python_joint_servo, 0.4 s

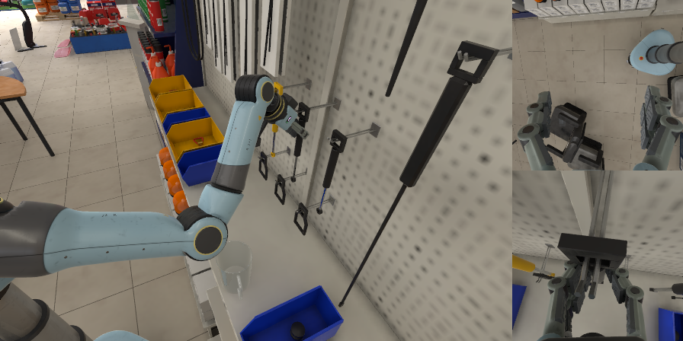R joints 48 43 88 19 -96 22, 596 -595 444, 59 -40 -71, -57 -82 -1, 20. L joints 46 113 143 -53 90 -1, 229 335 521, 30 -2 -95, -72 -66 -21, 104. Torso joints 732. Camera -49 -690 854, 71 25 -66, 35 -94 2
right.servo_j([0.845, 0.746, 1.531, 0.330, -1.673, 0.386])
right.gripper.move(0.020)
left.servo_j([0.802, 1.965, 2.500, -0.928, 1.571, -0.019])
left.gripper.move(0.104)
torso.move(0.732)

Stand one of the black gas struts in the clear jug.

right.servo_j([0.833, 0.759, 1.604, 0.346, -1.727, 0.416])
right.gripper.move(0.012)
left.servo_j([0.806, 1.959, 2.500, -0.929, 1.577, -0.015])
